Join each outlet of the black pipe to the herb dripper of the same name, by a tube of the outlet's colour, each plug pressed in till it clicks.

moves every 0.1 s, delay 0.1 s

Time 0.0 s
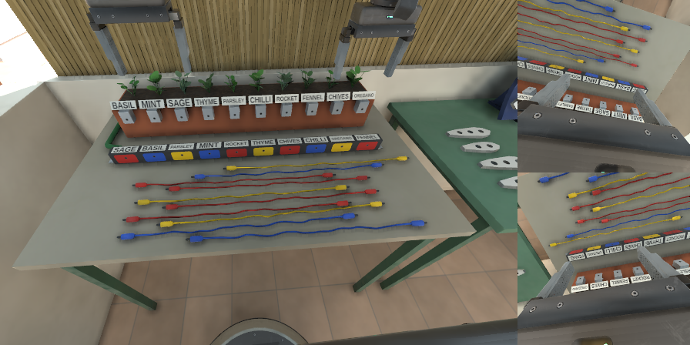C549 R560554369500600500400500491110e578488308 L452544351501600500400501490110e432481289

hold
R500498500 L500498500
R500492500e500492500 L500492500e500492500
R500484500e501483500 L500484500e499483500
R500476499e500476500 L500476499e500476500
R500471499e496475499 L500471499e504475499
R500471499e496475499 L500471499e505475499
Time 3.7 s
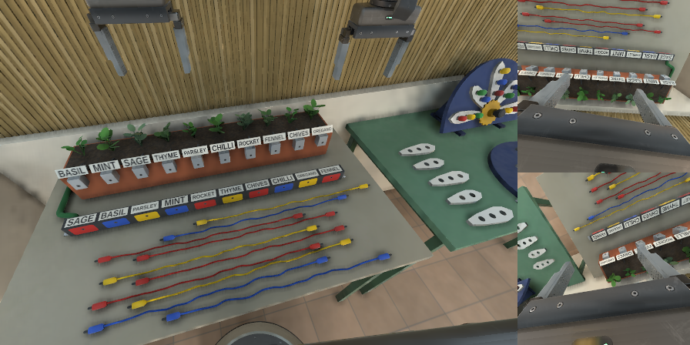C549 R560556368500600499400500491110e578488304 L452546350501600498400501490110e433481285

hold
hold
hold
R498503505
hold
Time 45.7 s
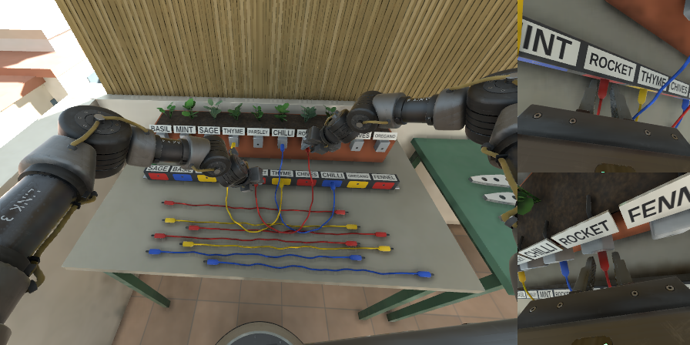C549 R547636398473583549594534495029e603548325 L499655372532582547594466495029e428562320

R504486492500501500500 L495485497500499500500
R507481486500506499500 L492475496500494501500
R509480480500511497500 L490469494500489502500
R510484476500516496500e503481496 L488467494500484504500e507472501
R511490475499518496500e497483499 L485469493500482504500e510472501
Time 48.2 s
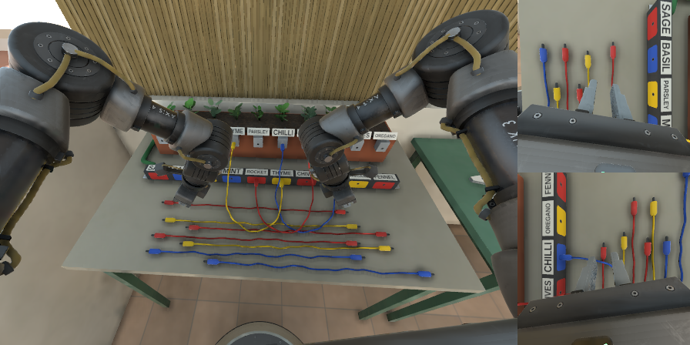C549 R568638339547588510513504401025e576533331 L443638341454588515523496597025e434534319

R504515482497512500500 L482517489497488500500
R503513486498508500500 L487514492498493500500
R502508491 L493509495499497500500
hold
hold
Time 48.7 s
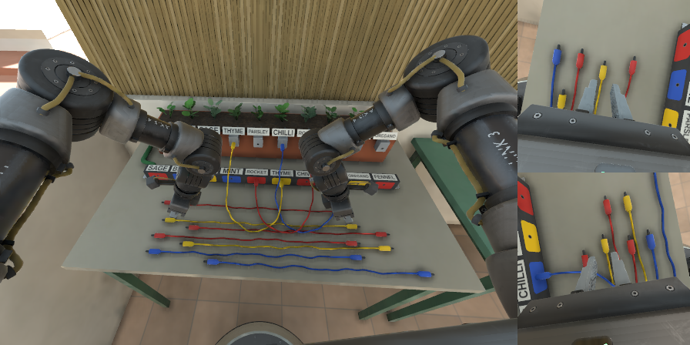C549 R570645331548588498495500400025e577540332 L435645336452588503506500600025e430541320

hold
R504504500 L495504500500499500500
R509509500 L489508500
R516517500 L483516500
R519523501500499500500 L481522500500499500500
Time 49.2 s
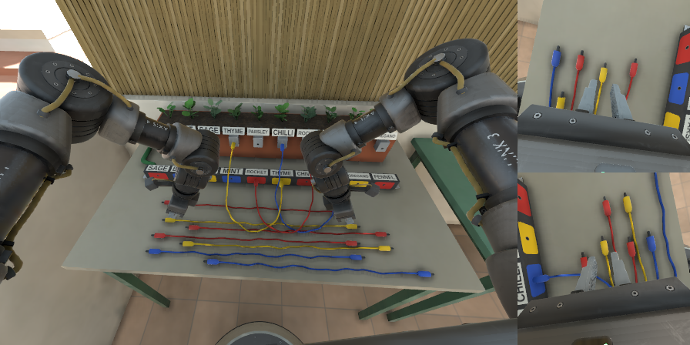C549 R571647331548588497495500400025e578542332 L433647336452588502504500600025e428542320

R516526500 L484526500
R509524500 L490525500
R503519500 L495520500e501514501
R501514500 L498515500501500500500e504509501
R500508500e497504501 L500508500e504505500
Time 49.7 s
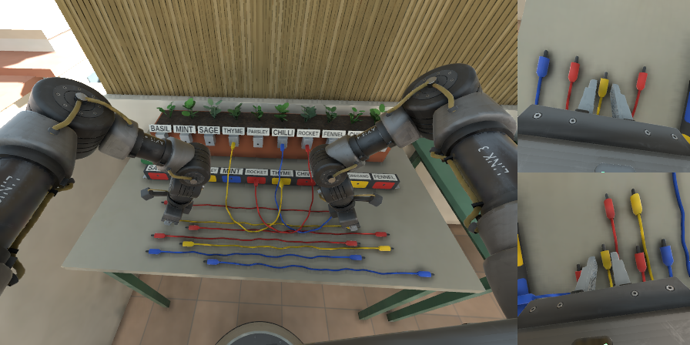C549 R577658331548588497496500400025e582551331 L427658336452588501503500600025e425551320

L501503500
hold
hold
R500500500500500500475 L500500500500500500475
hold
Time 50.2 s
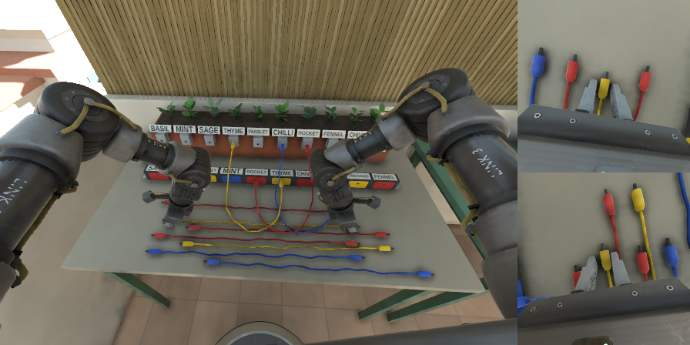C549 R577660331548588498496500400025e581552332 L427660336452588502503500600025e426552320

hold
hold
hold
hold
hold
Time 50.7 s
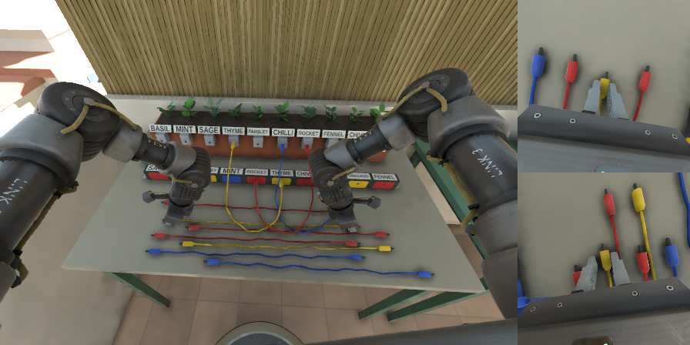C549 R577660331548588498496500400019e581552332 L427660336452588502503500600013e426552320

hold
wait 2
R499492498 L501492498
R497483495 L503483495
R494469491 L505469490
R492458487 L507458486
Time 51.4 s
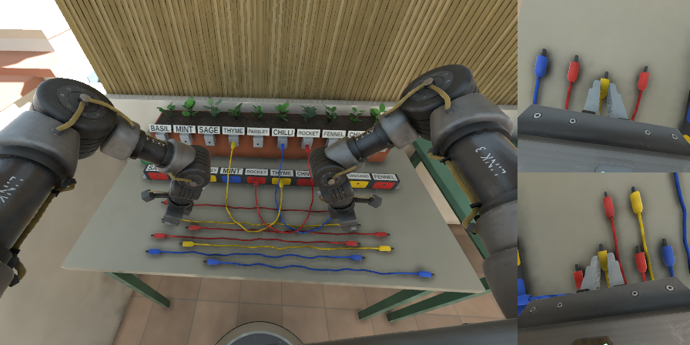C549 R577657330548588498496500400014e581549331 L427657335452588502503499600013e425550320

R490449485500499500500 L507449484
R490447485501498500500e491450494 L507448484500501500500e501451492
R485451491502493500500e479446492 L506452488501508500500e507447490
R478456498502487500500e472452492 L505457494502514500500e506451488
R469465509503483500500 L505463502503518500500
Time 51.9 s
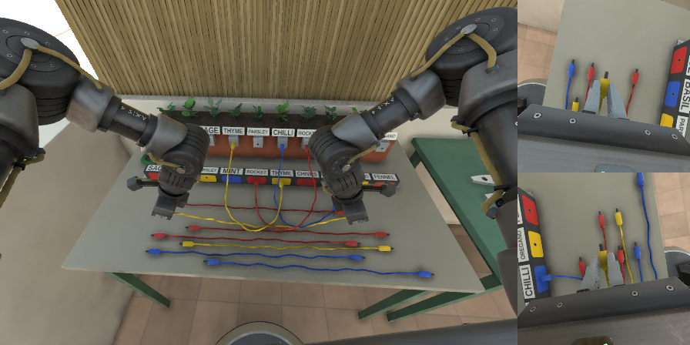C549 R572634324548588502500502400014e578529329 L430635329452588505508498600013e424529317

R462472519504482500500 L505467511504519499500
R459477525504481500500e468478493 L506470516504519499500
R458478527504480501500e464472488 L507471517504519498500
R458479526504480502500e468472486 L508471517504519498500
R458478526504481502500 L508471518504520498500
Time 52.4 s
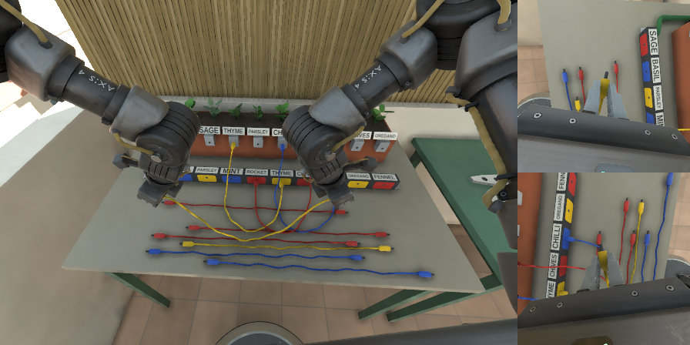C549 R554620333544587521531507405014e563514325 L434618333459587525538492592013e422513311

R457478525504481503500 L510476522504520498500e480487489
R457479526504480503500 L512484527504520498500e480497494
R457479526504480503500 L513501527503519497500
R457479526504480503500 L513516524503519497500
R456479526504480503500 L510526519503520497500e475531507
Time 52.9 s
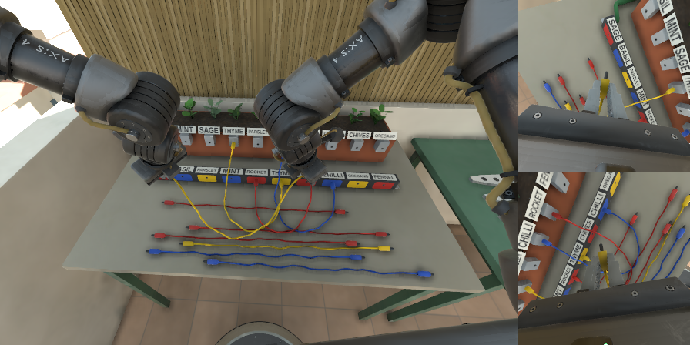C549 R535611345532587538557514419014e553505320 L438608343472587541564485575013e413508307

R457482527504481503500e499499499 L509529515503520496500e470537506
R458490530503481504500e501505503 L508531513503519496500e463544503
R461500533503481504500 L508532512503519496500e461545500
R468513536503480504500 L508533512502520496500
R476525536502480504500 L508532511502520496500
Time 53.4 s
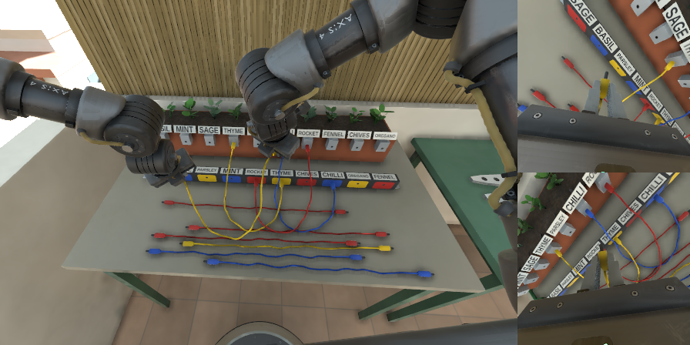C549 R512603360510585551581522446014e552505320 L443623353494585552586477547013e399526310

R484534534502480505500e523540521 L509532510501520495500
R489538532502481505500e529545521 L509532510501519495500
R491541531501481505500e530549519 L509532510501520495500
R492541531501481505500e527547515 L509532510501519495500
R492541530501483505500e523551513 L508535510500518496500
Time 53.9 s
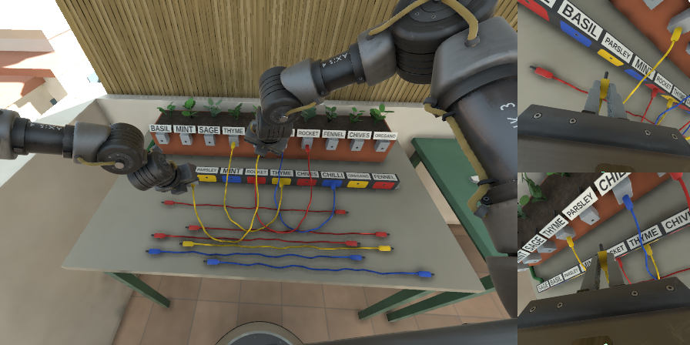C549 R502618377487584553593529477014e561524329 L447638358518584552594471516013e385544306

R493539528501486504500e516550509 L508536510500515496500e496539495
R495532522e506539506 L507531509500509497500e498537498
R498523516500497501500 L505524507500504498500e501526499
R498511507 L503512503
hold
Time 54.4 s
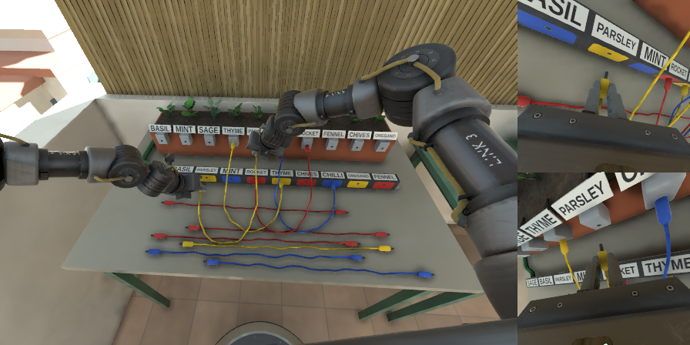C549 R499634389473582550594534495014e566543332 L450652363532582547594466496013e383560304

L500500499
hold
hold
hold
R501501505500499500500 L500500506
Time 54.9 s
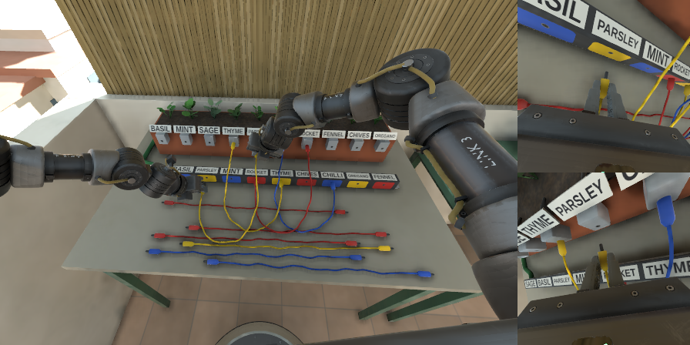C549 R499636390473583549594534495014e565545333 L451655364533582547594465496013e384561305

R501501510501499500500 L501500511
R502502513501499500500 L502500515
R501501514e499507500 L502500515
R501500514e501510500 L501500514
R500500513e499510500 L500500512
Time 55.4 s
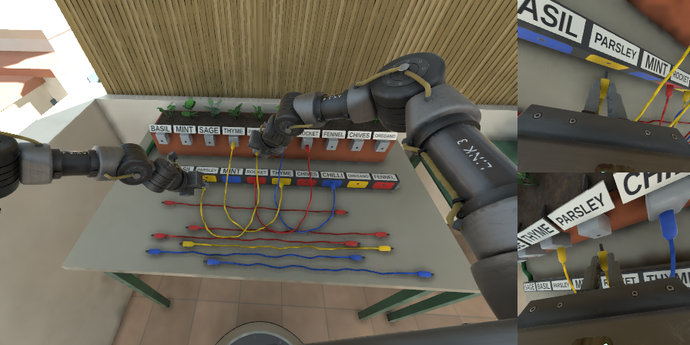C549 R500636394472582550594534497014e565547333 L451655368533582547594465496013e387561307

R501499512 L500499512
R501500512 L501500512
R500500514 L500500513
R500501515 L500500514
R500501515 L500500514
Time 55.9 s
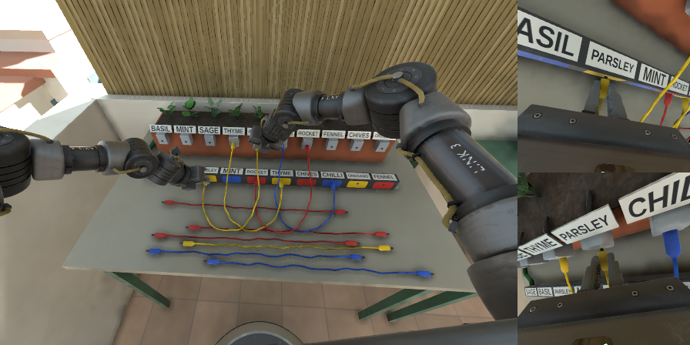C548 R500636401472583549594534497014e563550334 L452655375533582546594465495013e390562309

R501501516 L501500514
R500501515
hold
R500501508 L500500508
R500501504 L500500504
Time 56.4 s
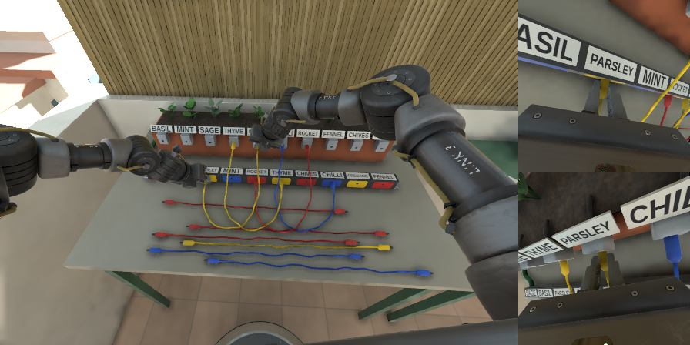C548 R500636403472583548594534496014e562551335 L452655377533583545594466495013e391562311

R499501501 L500500501
R499501499 L500500499
R500501499 L500500499
hold
hold
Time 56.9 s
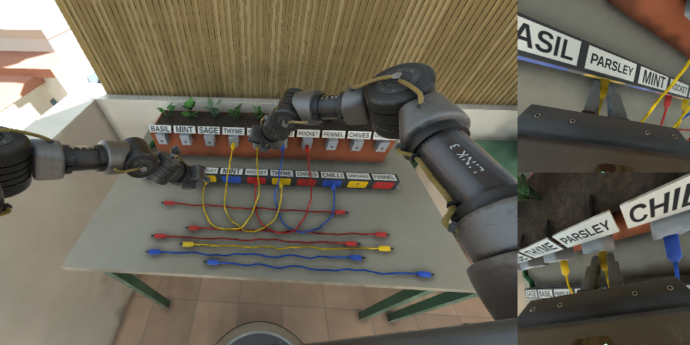C549 R500636401472582550594534496014e564550333 L452655375533582547594465496013e390562308

hold
hold
R500501500500500500515 L500500500500500500516
hold
R500500501 L500499500
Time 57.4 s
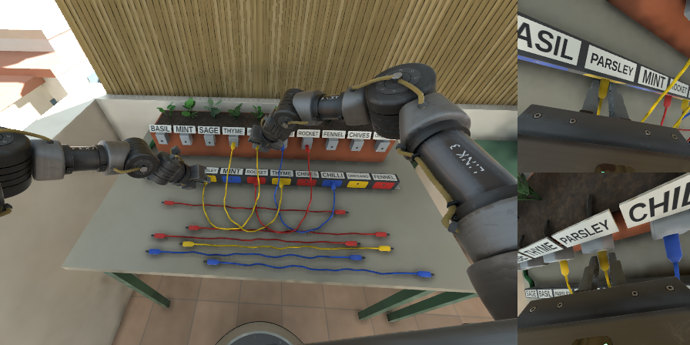C549 R500636401472582550594534497019e564550333 L452655375533582547594465496017e390562308

R500497500 L500497500
R502491497 L498491499
R505485492500501500500 L496485498500499501500
R511480486500506499500 L493479497500494502500e495481499
R517479481500511498500 L493478496500489503500
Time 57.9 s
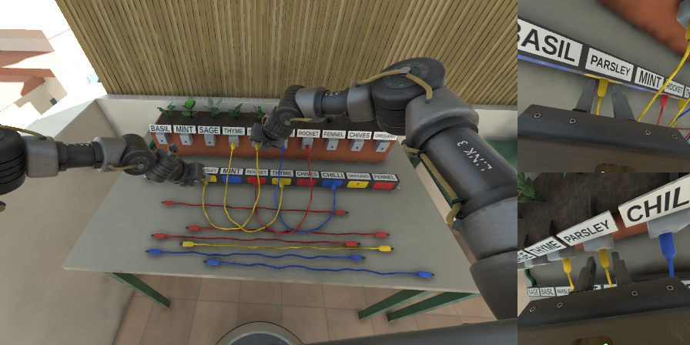C549 R501634400472582550594534496029e566548333 L451652374532582547594466496029e389560308

R523483479499516496500 L493479497500484503500
R526489479499518496500 L493482497499482504500
R527496479499519496500e498487499 L492485497499481504500
R528501478498520496500 L492485498499481505500
R528503478498520496500 L492485497499481504500
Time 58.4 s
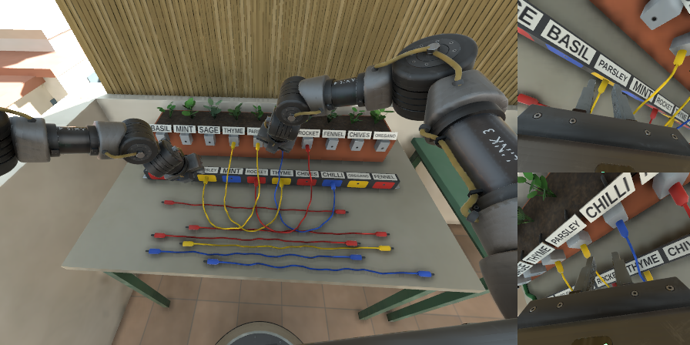C549 R513627389492583554591529469029e569539332 L446642373512584553593472524029e390552309

R529504478497520496500 L492484496498481504500
R529504478497519496500 L491485494498481504500
R529504478497519496500 L491486493498481504500
R528505477497520496500e490498500 L490487492498481504500
R528505477497520496496e486491499 L488489491497481504496
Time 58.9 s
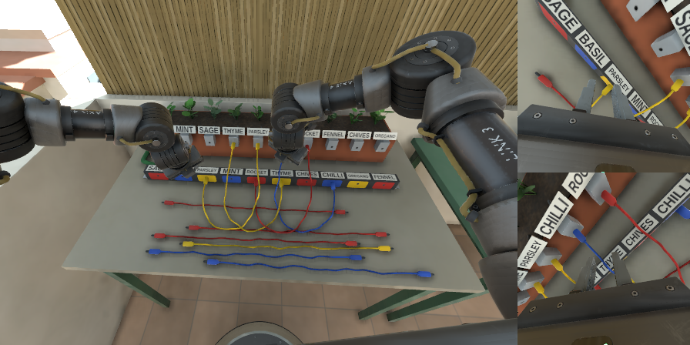C549 R527628378514585550577522440029e568538332 L442634370490586551582478553029e399546313

R527504476497520496500e485484497 L487491489497481504500e522489507
R528504476496520497500e489487498 L487494487497480504500e523486505
R528504476496519497500e494492498 L487500485497480503500e524488506
R528505476496519497500e496493499 L488503486496481503500e524490505
R528506476496519498500e498497499 L489508486496481503500e524494506
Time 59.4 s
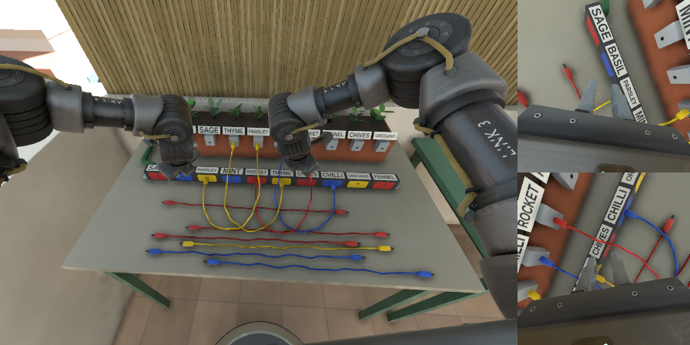C549 R541630366534587537554514417025e563533331 L436631364470587539561486578025e409540316

R526507477495520498500e499497499 L489509487496481503500e525496506
R525510477495520498500e500499500 L490512487496481502500e522500504
R524512477495519499500e503504501 L492513488496481501500e519505504
R523515477496519499500 L493514489496481501500e518508504
R522517479496519499500 L493514490496481501500e519509504
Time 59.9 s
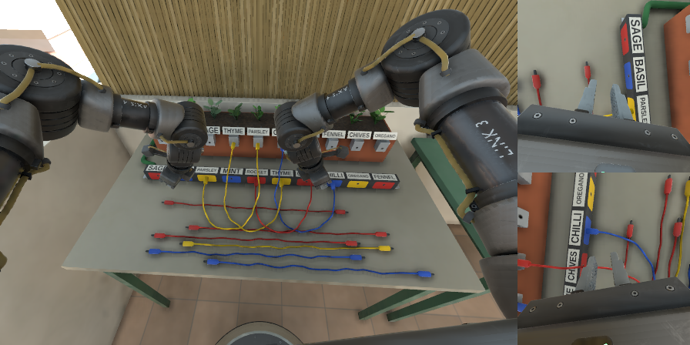C549 R554635355545588517524507403025e563532331 L431637358457588521533493594025e420539319

R521519480496519499500 L494514491496482501500e516510503
R518519483496517500500 L495514492496484501500e515513503
R515518485497512500500 L495514493497488501500e512509502
R511514489498507500500 L496513495498492500500e508506501
R506508493499503500500 L498509496e504506501
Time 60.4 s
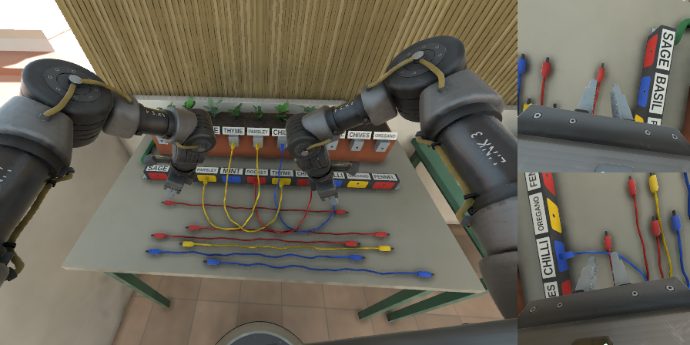C549 R562644346548588499497501400025e569540332 L428644354452588504507500600025e428544320

R502503497 L499504498500499500500
R500500500
hold
hold
hold
R505503499 L496503500
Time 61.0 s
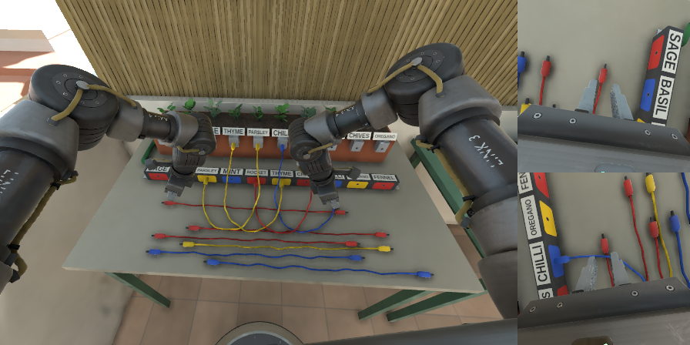C549 R564646345548588498495500400025e570543332 L428646353452588502505500600025e429546320

R510508499 L491508500500501500500
R517516498 L485517500
R519522498500501500500 L484523501500501500500
R516525498 L487526501
R510524499 L492524501500501500500
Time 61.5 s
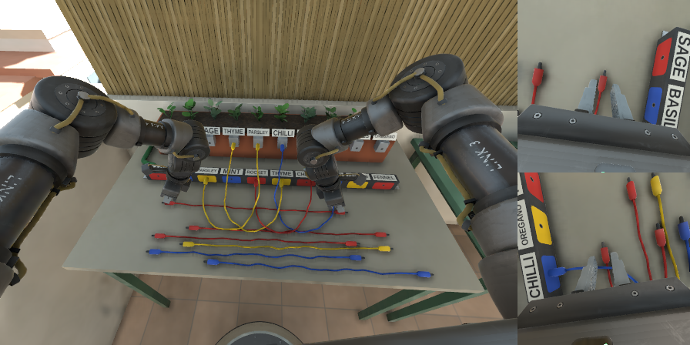C549 R570653344548588497494500400025e574547332 L422653353452588503506500600025e426550320

R504519500 L497519500
R501514499 L499514499
R499508499 L500508499e497510499
R499503500 Le495508499
hold
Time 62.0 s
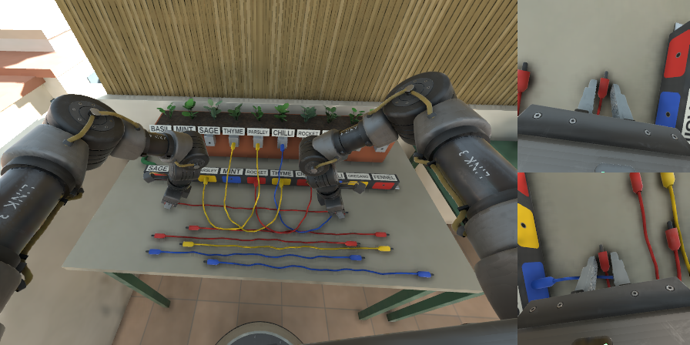C549 R572660344548588497494500400025e575553333 L421660353452588503506500600025e425557320

hold
L500500500
R501500500500500500475 L500500500500500500475
hold
R500500500 L500500500
hold
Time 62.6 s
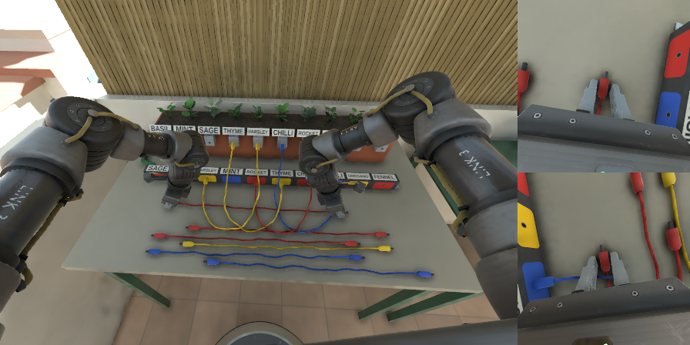C549 R572660344548588497494500400016e575553332 L421661353452588503506500600016e424558320

hold
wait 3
R499493498 L501493498
R498485496 L502484496
R496472493 L503471493
R494462490e502468498 L505462489
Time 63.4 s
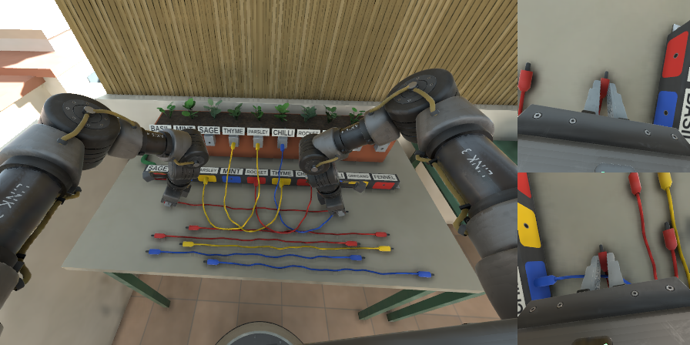C549 R571658343548588497494500400013e575551332 L421658353452588503507500600013e424556320

R492454486e501460497 L506454485e493458497
R492451482e496453494 L506452481e494451495
R493452475e497453492 L504452475e497447493
R494458469e498460491 L503459468e497452490
R495466464e495464491 L501466463e496458489
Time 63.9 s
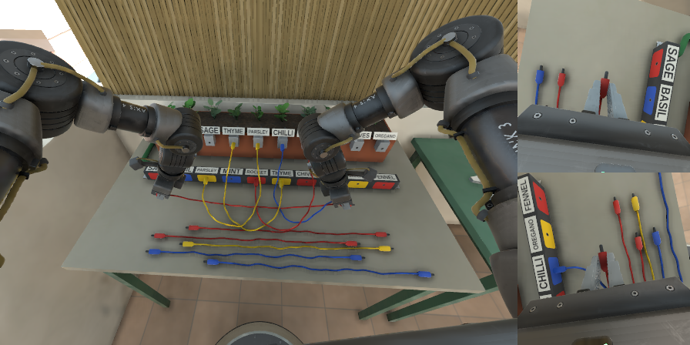C549 R568636336548588498495501400013e575532330 L424637345452588504507499600013e420535318

R496474463e492469491 L500474462e498463489
R497484468e492480494 L499484468e499475492
R498492478e496491497 L499492477e498486495
R499497489 L499497488
hold
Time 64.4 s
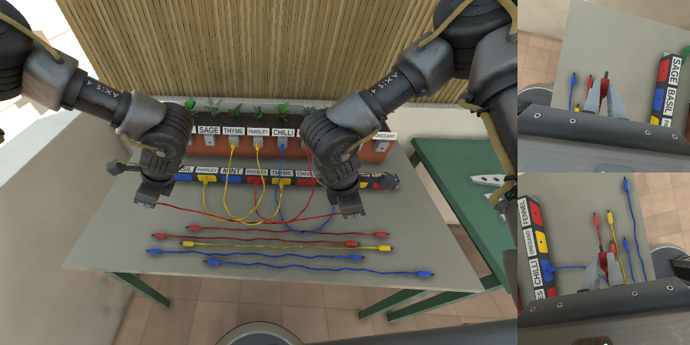C549 R566625321548588498495501400013e573519327 L424625330452588504507500600013e419520314

hold
hold
R500500499
hold
B500500502
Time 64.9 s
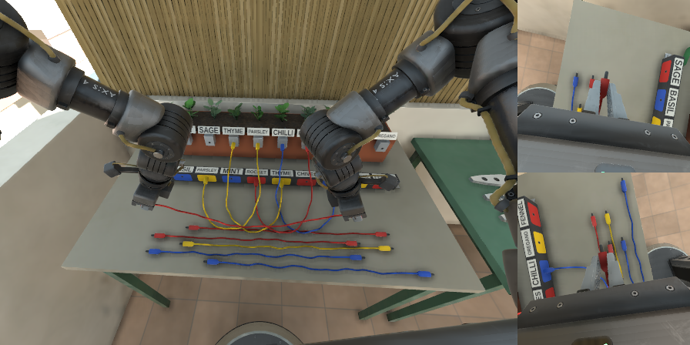C549 R566624319548588497494500400013e573519327 L424625328452588503507500600013e419519313

B500500512
B500500530
L499500499 B500500548
R497499500 L497501499 B500500557
B500500553
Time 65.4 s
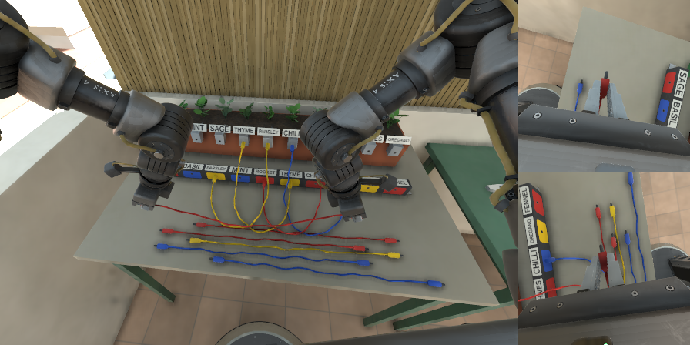C549 R566625319548588497494500400013e572519327 L424624328451587503507500600013e418519313

L499500499 B500500541
L502499499500500500500 B500500523
L504498500
R503500499
R502500500
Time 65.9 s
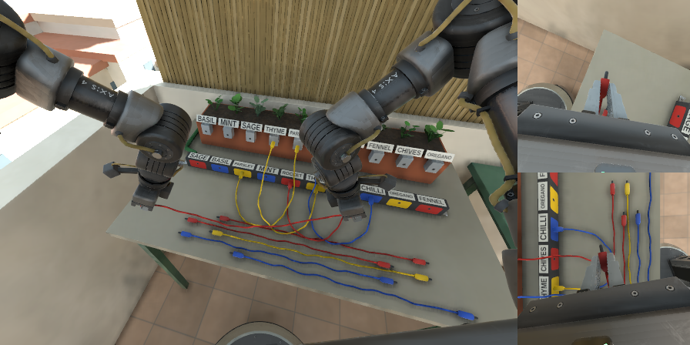C549 R566624319548588497494500400013e573519327 L424625328452588503507500600013e419519313

hold
hold
hold
hold
R495498503501498500500 L501497504501503500500
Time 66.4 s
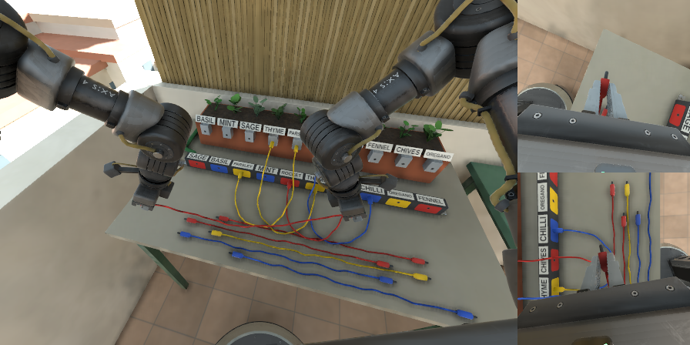C549 R566624319548588497494500400013e573519327 L424625328452588503506500600013e419519313

R488495508501495500500 L502493508501506500500
R478491514502492500500 L503488515502511500500
R470489519503489500500 L504485521503515499500
R463487524504486500500 L506482525504518499500
R460485527504485501500 L506480526504519499500
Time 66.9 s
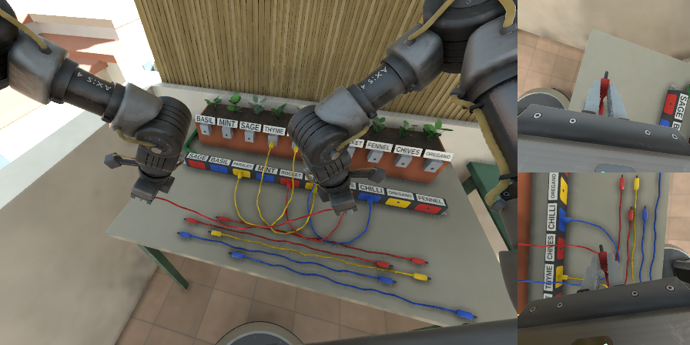C549 R560622323548588503502502400013e566516326 L425621332453588510517498599013e418516312

R458484528504484501500e464482489 L507479527504519499500
R458485527504484501500e461478485 L507480526504519498500
R457485527504484501500e464481485 L507480527504519498500
R456484527504484502500 L507482528503520498500e482493492
R457484527504484502500 L508485530503520498500e477502494
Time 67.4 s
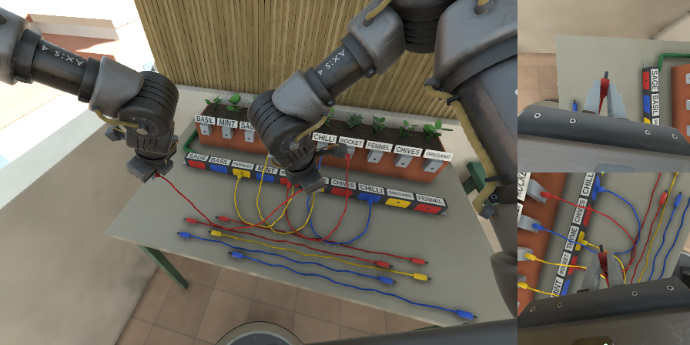C549 R538614338544587522530509405013e548508321 L429611347463587531550491586013e414509308

R458485527504484502500 L509491531503520497500e472512497
R457485528504484502500e484498494 L507500531503519497500e471521499
R456484528504483502500 L505509529503519497500
R456485527504484503500 L504519525503520497500
R457485527504484503500 L504524520503520497500e471530499
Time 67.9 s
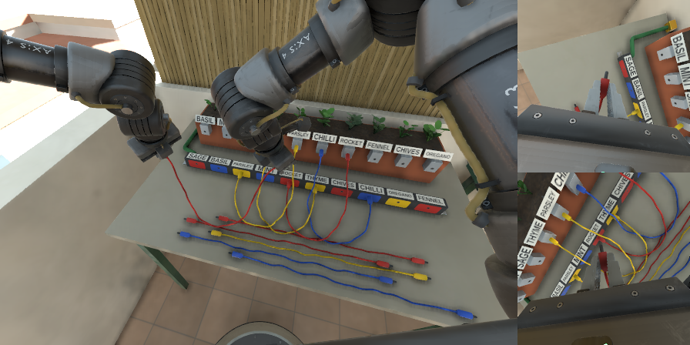C549 R516606352532587538555516418013e539506317 L432608362479587545575485564013e402514306

R457487528503484503500 L503527516503520496500e467537498
R457491529503483503500e491509502 L502529513502520496500e468537496
R461500533503484504500e499521511 L501530512502520496500e472532495
R468512537503484504500e505532518 L503531511501520496500
R479524539503484504500e513542524 L504531511501520496500
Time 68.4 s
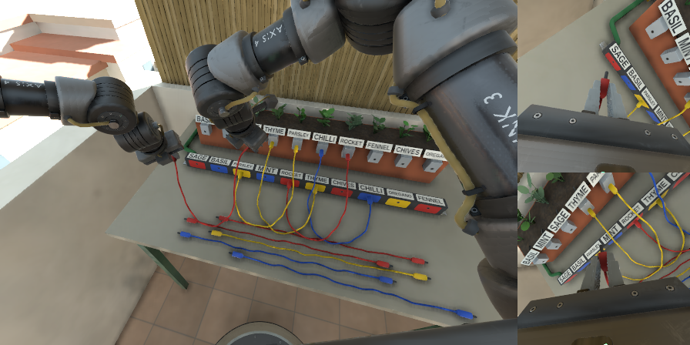C549 R496602366516586549574522437013e533509317 L434621370501586552591478535013e389530306

R488532537503484504500e520543524 L504530510501520496500
R494538534503484504500 L503530510501520495500e483536494
R496540532502484504500 L503530510500520495500e488537496
R497540531502484504500e522538515 L502530509500519496500
R498540531502484504500e524542514 L501530509500519496500
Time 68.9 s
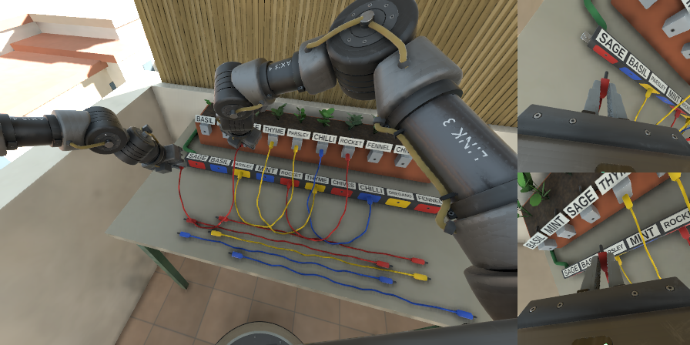C549 R488617384497584554587529460013e540528326 L435636376524584549596471503013e381546303

R501538529501487504500e517543512 L502532510500518496500
R501534526501492503500e510541507 L502533511500515497500
R500526519500496502500e504532503 L501529509500508498500
R500518512 L499522507500503499500
R501509506 L499512504
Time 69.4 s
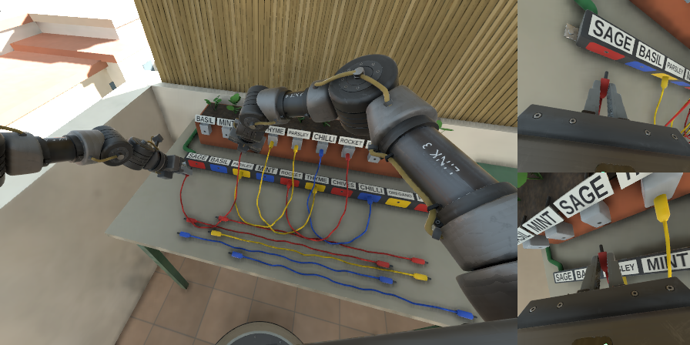C549 R487634397483583554591534477013e546548331 L435652381541582540591466478013e384559305

hold
hold
hold
hold
R502499505 L501499505
